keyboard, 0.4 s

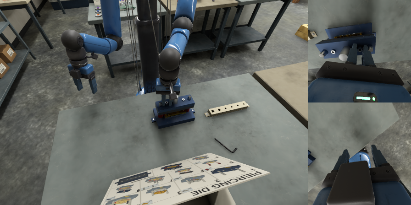R -335 494 500, -5 98 -20, -96 0 28, 70. L 45 515 427, 0 100 -1, -100 0 6, 19. Base. Camera 645, -2 77 64, 100 3 0

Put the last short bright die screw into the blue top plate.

L> x1
